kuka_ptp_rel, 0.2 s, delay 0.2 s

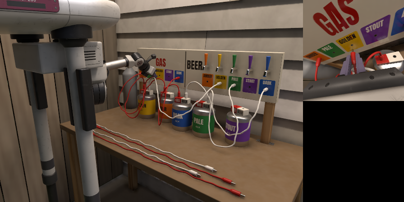R joints -72 90 81 91 121 49 -21, 916 286 290, 83 15 -54, 1 -97 -24, 14. Torso joints 650. Base. Camera -215 -724 539, 71 65 -27, 67 -74 -1

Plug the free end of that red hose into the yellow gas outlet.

PTP_REL {A1 0.78, A2 0.20, A3 -0.08, A4 -0.98, A5 -0.26, A6 -0.01, A7 0.28}
GRIP(0.4)
